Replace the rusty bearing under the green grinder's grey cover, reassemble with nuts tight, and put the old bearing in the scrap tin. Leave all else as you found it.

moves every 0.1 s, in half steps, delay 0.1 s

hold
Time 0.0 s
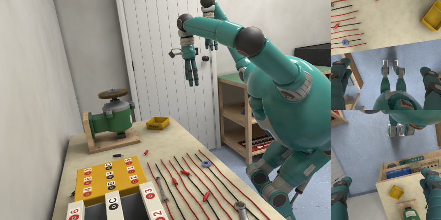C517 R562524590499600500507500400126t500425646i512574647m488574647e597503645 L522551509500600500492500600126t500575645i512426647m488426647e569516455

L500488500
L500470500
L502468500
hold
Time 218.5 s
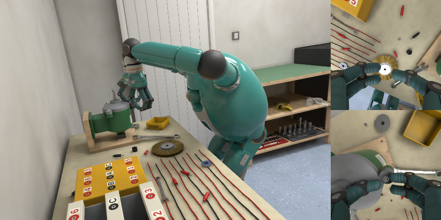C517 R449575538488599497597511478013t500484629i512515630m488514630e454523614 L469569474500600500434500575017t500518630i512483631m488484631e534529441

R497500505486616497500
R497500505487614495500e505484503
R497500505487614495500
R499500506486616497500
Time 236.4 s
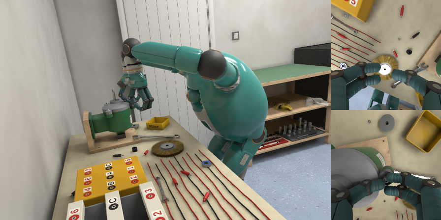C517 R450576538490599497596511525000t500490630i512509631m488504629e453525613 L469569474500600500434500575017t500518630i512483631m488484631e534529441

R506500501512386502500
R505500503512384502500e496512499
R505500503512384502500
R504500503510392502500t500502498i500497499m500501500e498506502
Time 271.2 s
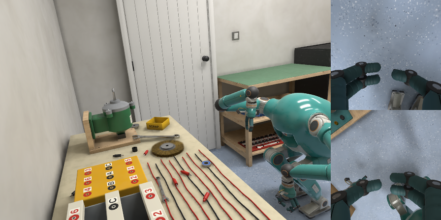C517 R611652586491600497521505598013t500484630i512515631m488515630e585627647 L644753526500600500456500590018t500518630i512483631m488483631e687662474

L569584520500508500500
L571582521500508500500
L571580523500508502500
L571582521500510500500
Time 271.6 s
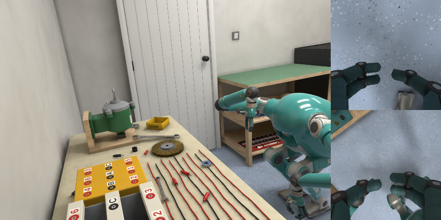C517 R611652586491600497521505598013t500484630i512515631m488515630e585627647 L658769530500600500461500592018t500518630i512483631m488483631e691670475

L565586520500510500500
L556590516500508500500e522556523
L540598512500508500500e512560529
L525606507500508500500e507564534
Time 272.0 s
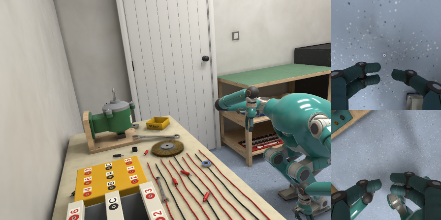C517 R611652586491600497521505598013t500484630i512515631m488515630e585627647 L672791534500600500469500595018t500518630i512483631m488483631e697686481

L512610502500508500500e500564539
L502602500500508502500e495560542
L498562500
L500520500500502500500
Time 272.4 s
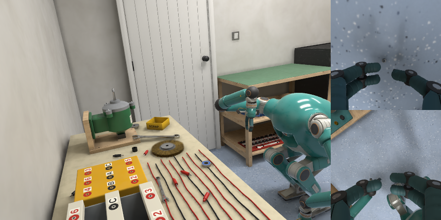C517 R611652586491600497521505598013t500484630i512515631m488515630e585627647 L673810535500600500474500596018t500518630i512483631m488483631e697696488

hold
hold
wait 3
L498500498
hold
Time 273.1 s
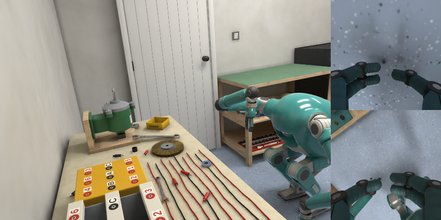C517 R611652586491600497521505598013t500484630i512515631m488515630e585627647 L673811535500600500474500597018t500518630i512483631m488483631e697698489

hold
hold
L504518501500498500500
L508536500500496500500
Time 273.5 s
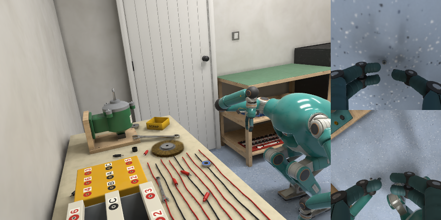C517 R611652586491600497521505598013t500484630i512515631m488515630e585627647 L673811534500600500474500597018t500518630i512483631m488483631e697698489

L512542500
L512540500500498500500
L508534502500498500500
L502528500
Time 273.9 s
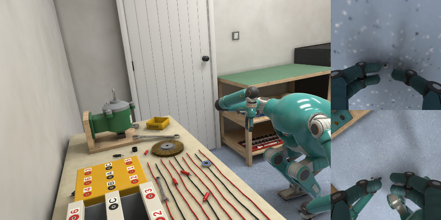C517 R611652586491600497521505598013t500484630i512515631m488515630e585627647 L676821535500600500472500596018t500518630i512483631m488483631e698703494

L498520500
L500512500
L500506500
hold
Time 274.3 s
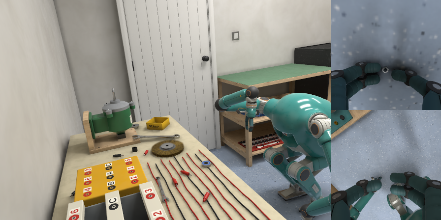C517 R611652586491600497521505598013t500484630i512515631m488515630e585627647 L675824535500600500472500596018t500518629i512483630m488483630e698705496

hold
Li500499500
L500504500
hold
hold
Lt500495500i500505500m500505500
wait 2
Lt500497500i500505500m500505500
Lt500497500i500505500
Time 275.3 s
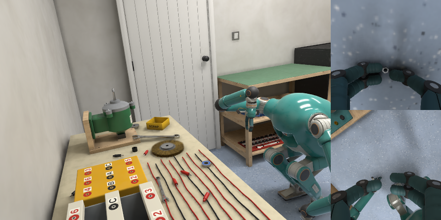C517 R611652586491600497521505598013t500484630i512515631m488515630e585627647 L675824534500600500472500596009t500513629i512487630m488487630e698705496

Lm500504500
Lt500497500i500505500m500504500
Lt500501500i500500501m500504500
Lm500504500
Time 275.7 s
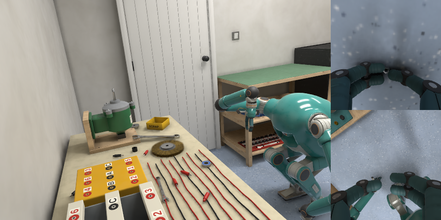C517 R611652586491600497521505598013t500484630i512515631m488515630e585627647 L675824535500600500472500596004t500512629i512490630m488491630e698705496

Lt500501500m500499500
Lt500498499i500502499m500499500
Lt500496499m500500499
L502498500
L502492500t500497499
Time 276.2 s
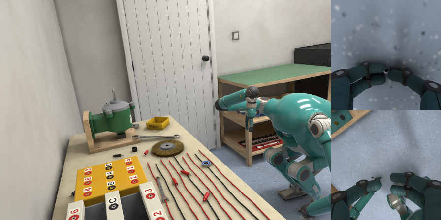C517 R611652586491600497521505598013t500484630i512515631m488515630e585627647 L675824534500600500472500596003t500512629i512490630m488493630e698705496

L500484500i500504499m500501500
L498480500
L500486500
L500494500
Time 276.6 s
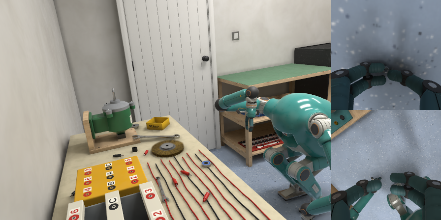C517 R611652586491600497521505598013t500484630i512515631m488515630e585627647 L675821535500600500472500596002t500511629i512490631m488493629e698704494

L500498500
hold
hold
L500482500
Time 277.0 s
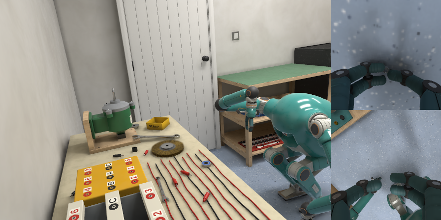C517 R611652586491600497521505598013t500484630i512515631m488515630e585627647 L675820535500600500471500596002t500511629i512490631m488494629e698703494

L500464500
L500446500e498466471
L500430500
L498414500
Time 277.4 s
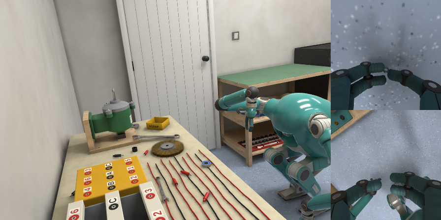C517 R611652586491600497521505598013t500484630i512515631m488515630e585627647 L675809535500600500471500596002t500511629i512490631m488494629e699696488

L498402500
L490398498
L481400494i500505497m500501500
L462406488e474436470
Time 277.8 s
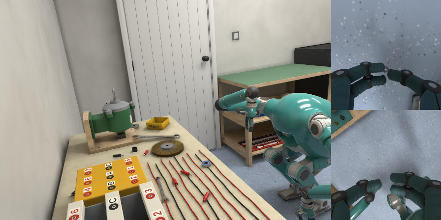C517 R611652586491600497521505598013t500484630i512515631m488515630e585627647 L674790534500600500471500596002t500511629i512490631m488494629e699687482

L446414485
L434420482
L430424481
L431426480
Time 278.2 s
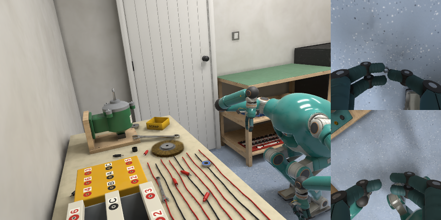C517 R611652586491600497521505598013t500484630i512515631m488515630e585627647 L662771531500600500471500596002t500511629i512490631m488495629e694674476

L431426480
L431426480
L429426479500502500500
L431424480
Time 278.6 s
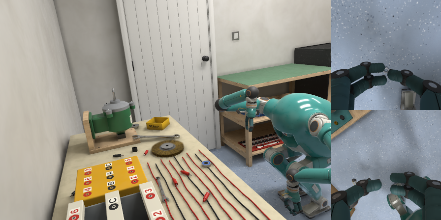C517 R611652586491600497521505598013t500484630i512515631m488515630e585627647 L644753526500600500471500596002t500511629i512490631m488495629e687661474

L433424480
L436420483e478462499
L442416484e480460500
L454410486
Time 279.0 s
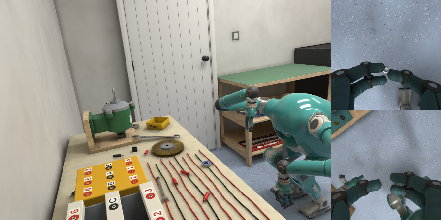C517 R611652586491600497521505598013t500484630i512515631m488515630e585627647 L630735522500600500471500596002t500511629i512490631m488495629e683652473

L464406488
L473400490
L485398495
L492398498
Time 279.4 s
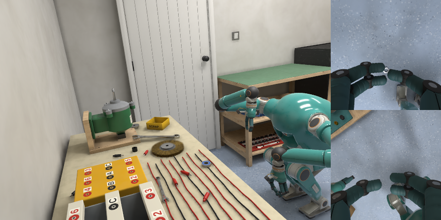C517 R611652586491600497521505598013t500484630i512515631m488515630e585627647 L624713520499600500471500596002t500511629i512490631m488495629e683644473

L498398500
L500396498498500498500
L500398500
Re500498500 L500412500e495472503
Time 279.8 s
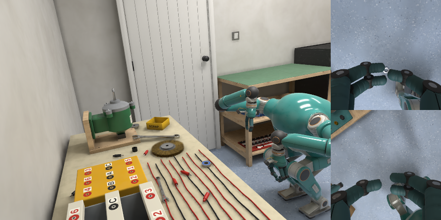C517 R611652586491600497521505598013t500484630i512515631m488515630e585627647 L624691520500600500471500596002t500511629i512490631m488495629e683637473

L500432500
L500462500
L500488500
hold
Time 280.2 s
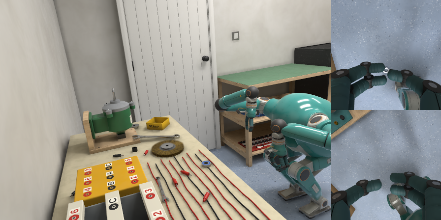C517 R611652586491600497521505598013t500484630i512515631m488515630e585627647 L624681520500600500471500596002t500511629i512490631m488495629e682634474

hold
hold
hold
L500502500
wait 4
R500494500e502496500 L500494500e498502502
R502486500e502490502 L500486500e498496498
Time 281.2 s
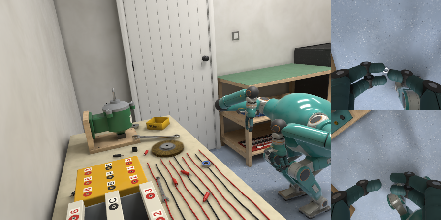C517 R611652586491600497521505598013t500484630i512515631m488515630e585627647 L624681520500600500471500596002t500511629i512490631m488495629e682634474

R502478500e506478501 L500478500e500490502
R500472500e507470504 L500472500e498486502
R500464500e509464504 L500464500500500502500e500480502
R502458500e509460504 L500458500e501474504
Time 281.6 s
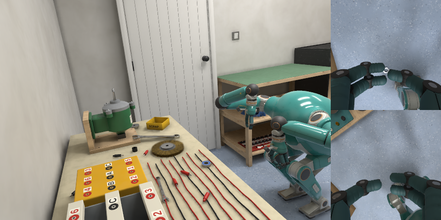C517 R611648586491600497521505598013t500484630i512515631m488515630e586622647 L624677520500600500471500596002t500511629i512490631m488495629e682632474

R502450500500500502500e511454504 L502450500e499470506
R502446500e514452503 L502446502e499468506
R500448500e513452505 L500446500e501462506
R500452500e513454505 L500450500e503458507
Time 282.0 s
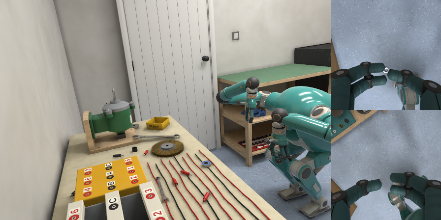C517 R611637586490599497521505598013t500484630i512515631m488515630e588612648 L624666520500600500471500596002t500511629i512490631m488495629e682626475

R500454500e513454505 L500452500e503458507
R500454500e513454507 L500456500e505458505
R500456500e511458504 L500458500500500502500e505460507
R500460500e511462504 L500460500e505462505
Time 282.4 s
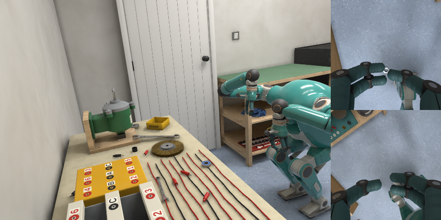C517 R611625586490599497521505598013t500484630i512515631m488515630e592600649 L624654520500600500471500596002t500511629i512490631m488495629e683615477

R502462500e511462504 L500462500e503464505
R500468500e509466504 L500468500e503468505
R500470500e509470504 L498470500e503470505
R500462500e511464504 L498462500e503464507
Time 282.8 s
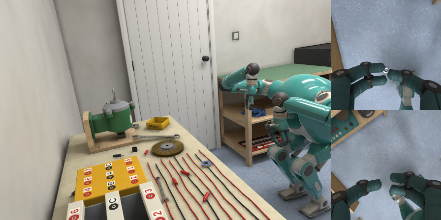C517 R611618586490599497521505598013t500484630i512515631m488515630e594594650 L624647520499600499471500596002t500511629i512490631m488495629e683609478

R500456500e511456504 L500454500e503458507
R500462500e509462504 L500462500e503460507
R498466500e509466504 L500466500e503464505
R498464500e509464504 L500464500e503466505
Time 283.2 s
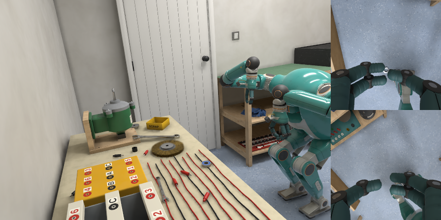C517 R611609586490599497521505598013t500484630i512515631m488515630e596584651 L624638520499600499471500596002t500511629i512490631m488495629e684599479

R500462500e509462504 L500462500t500498500i500506496e503464505
R500462500e509462504 L500462500e503462505
R500462500e509462504 L500462500e501464504
R500468500e507468504 L500466500e501470504
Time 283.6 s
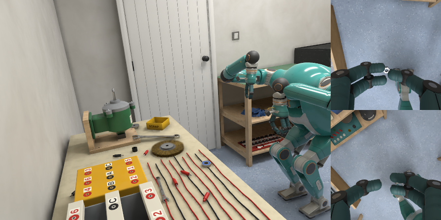C517 R611600586490599497521505598013t500484630i512515631m488515630e598575651 L624629520499600499471500596002t500512630i512491630m488495629e685591480

R500468500e507468504 L498466500e501468504
R500462498e508462502 L498462500t500496497i500503499e501464504
R500464498e508464502 L500466500e501466504
R498464500e507464504 L500464500e501464504
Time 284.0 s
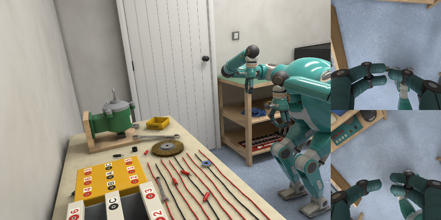C517 R611593586490599497521505598013t500484630i512515631m488515630e600568652 L624621520499600499471500596002t500512631i512492629m488495629e685584481

R498460500e507462504 L500460500e501462504
R500460500e507460504 L500460500e501462504
R500458500e507458504 L500458500e501462504
R500458500e507458504 L500456500e501460504
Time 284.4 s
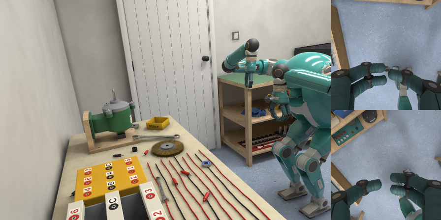C517 R611585586490599497521505598013t500484630i512515631m488515630e601561652 L624614520499600499471500596002t500512630i512491630m488495629e685578482

R500456500e508458502 L500456500e501458504
R500454500e508456502 L500454500e501458504
R500454500e508456502 L500456500e501458504
R500456500e508458502 L500458500e501458504
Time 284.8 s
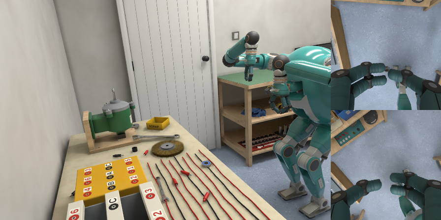C517 R611574586490599497521505598013t500484630i512515631m488515630e603549652 L624603520499600499471500596002t500512630i512491630m488495629e686566483

R500462500e508462502 L500462500500500498500e501462504
R500468500e507464504 L500466500e503462505
R498476500e505470505 L500476500e505466503
R498484500e504482503 L500486500e504480503
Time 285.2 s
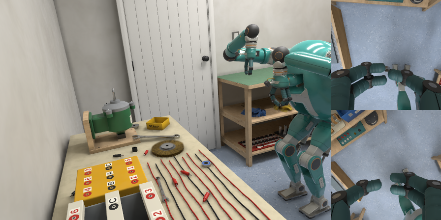C517 R611566586490599497521505598013t500484630i512515631m488515630e605541653 L624595520500600500471500596002t500512630i512491630m488495629e686558484

Re502492500 L500492500e500494502
L500496500
R500500500500500498500
R500496500 L500496500500500500500
